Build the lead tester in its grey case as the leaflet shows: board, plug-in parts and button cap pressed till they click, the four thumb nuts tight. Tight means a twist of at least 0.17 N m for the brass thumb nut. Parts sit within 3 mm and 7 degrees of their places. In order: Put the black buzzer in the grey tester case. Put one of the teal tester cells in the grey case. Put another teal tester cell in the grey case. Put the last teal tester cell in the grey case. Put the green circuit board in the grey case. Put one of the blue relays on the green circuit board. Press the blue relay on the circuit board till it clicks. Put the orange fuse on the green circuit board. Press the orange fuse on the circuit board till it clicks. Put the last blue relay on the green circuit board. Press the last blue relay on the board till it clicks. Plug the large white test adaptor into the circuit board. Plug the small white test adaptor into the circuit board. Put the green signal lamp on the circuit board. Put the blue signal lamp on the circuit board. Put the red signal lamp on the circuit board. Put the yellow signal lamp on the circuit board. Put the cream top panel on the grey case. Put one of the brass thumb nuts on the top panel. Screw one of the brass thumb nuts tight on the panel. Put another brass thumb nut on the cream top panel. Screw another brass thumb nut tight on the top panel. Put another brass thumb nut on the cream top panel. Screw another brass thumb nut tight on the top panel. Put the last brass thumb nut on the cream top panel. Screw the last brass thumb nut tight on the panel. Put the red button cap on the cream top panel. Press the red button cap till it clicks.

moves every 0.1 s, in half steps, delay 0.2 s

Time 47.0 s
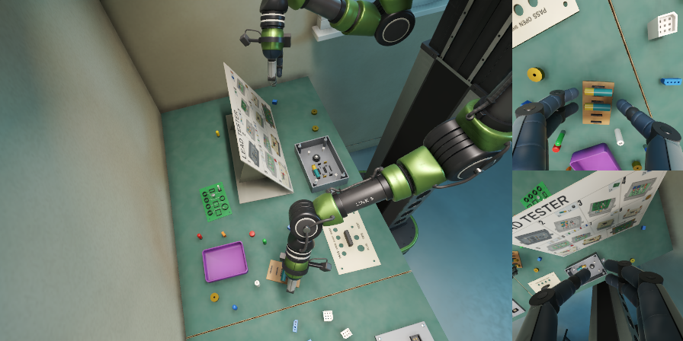C559 R500648416500600500513500599019t500481645i512518647m488518647e580628441 L508720296500600500471500404053t500536645i512465647m488465646e590629334

L502516497500498500500
L501532494500496500500
L500542496
L501540498
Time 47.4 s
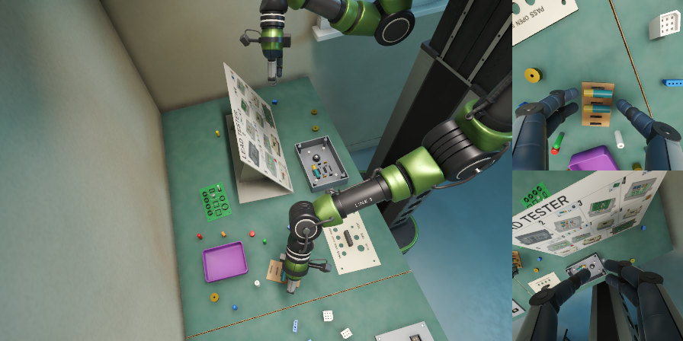C559 R500648416500600500513500599019t500481645i512518647m488518647e580628441 L508723296500600500472500404053t500536645i512465647m488465646e588629333

L502532501
hold
L502508501
hold
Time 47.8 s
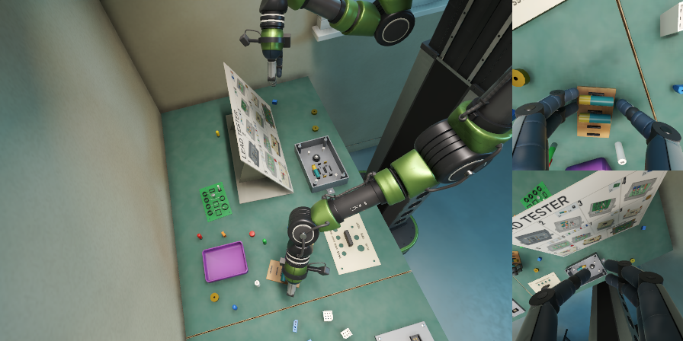C559 R499648416500600500513500599019t500481645i512518647m488518647e580628441 L508729296500600500472500404053t500536645i512465647m488465646e584628332

Lt500496500i500504500m500504500
Lt500495500i500505500m500505500
Lt500495500i500505500
Lt500495500i500505500m500505500
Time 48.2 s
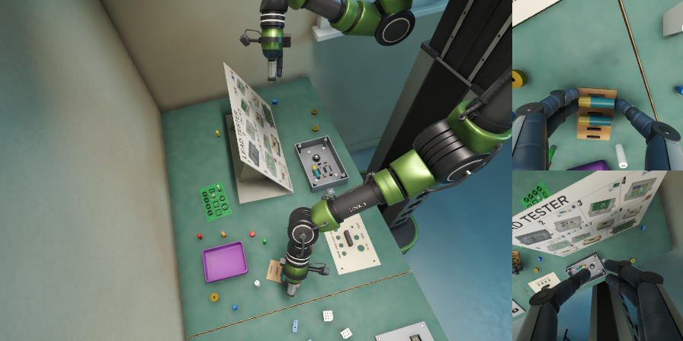C559 R500648416500600500513500599019t500481645i512518647m488518647e580628441 L508729296500600500472500404048t500533645i512468647m488468646e584628332

Lt500499500i500501500m500501500
Lt500496499i500503499m500504499
Lt500495499i500503499
Lt500494499i500504499m500505499
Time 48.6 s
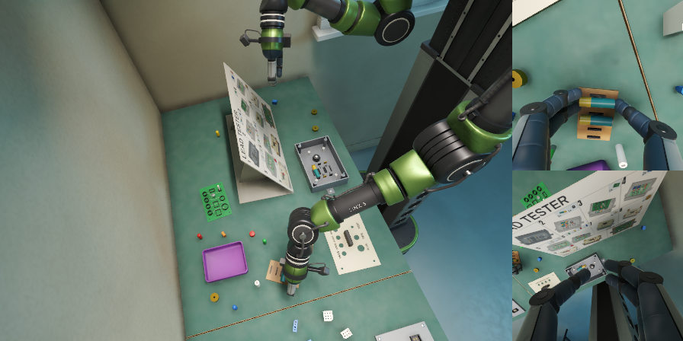C559 R500648416500600500513500599019t500481645i512518647m488518647e580628441 L508729296500600500472500404045t500531646i512470647m488469647e584628332

hold
hold
L503470499
L504440505500498500500
L514406531500492500500
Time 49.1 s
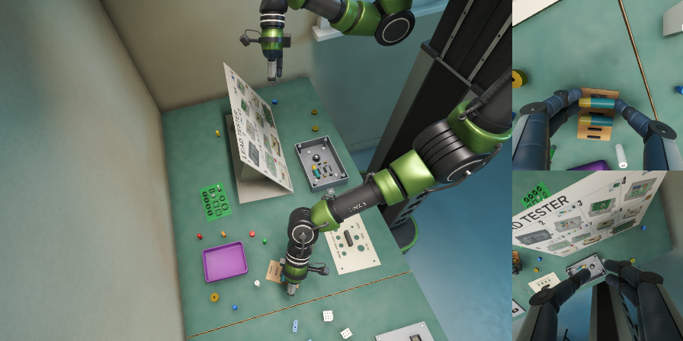C559 R500648416500600500513500599019t500481645i512518647m488518647e580628441 L508728296500600500472500404043t500530645i512471646m488469646e584628332

L527394565500488500500
L544414607500482500500
L555444636500478500500
L562476655498476499500
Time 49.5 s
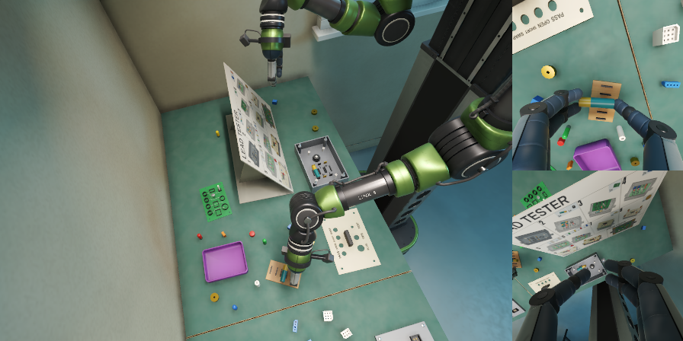C559 R500648416500600500513499599019t500481645i512518647m488518647e580628441 L512712304499600500478500402043t500530645i512471646m488469646e597630336

L562492659500474500500
L563500662501472498500
L563500662501470498500
L565500663501470498500
